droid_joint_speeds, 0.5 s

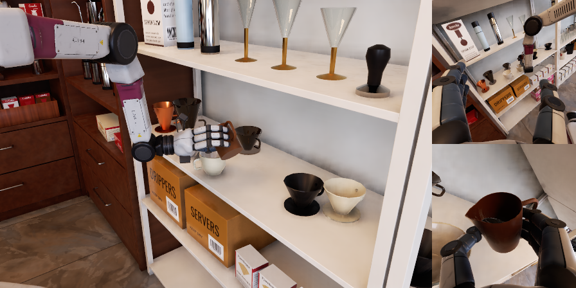R joints 88 16 2 77 61 87 37, 520 -578 133, 22 -97 2, -71 -15 69, 59, tips 0 -43 145, 23 33 147, 0 34 147, -23 36 146. L joints 143 19 -8 125 -94 76 80, 460 119 404, 30 -95 -8, -88 -24 -41, 126, tips 0 76 145, 23 -74 147, 0 -74 147, -23 -74 147. Torso joints 296. Camera -433 -729 535, 91 17 -39, 17 -99 -2

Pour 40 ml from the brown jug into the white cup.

[-0.01, -0.03, -0.06, 0.01, -0.01, 0.03, -0.15, 0.64, 0.000, 0.000, 0.000, 0.000, 0.000, 0.000, 0.000, 0.000, 0.000, 0.000, 0.000, 0.000, 0.00, 0.00, 0.00, 0.00, 0.00, 0.00, 0.00, 0.00, 0.000, 0.000, 0.000, 0.000, 0.000, 0.000, 0.000, 0.000, 0.000, 0.000, 0.000, 0.000, 0.000]
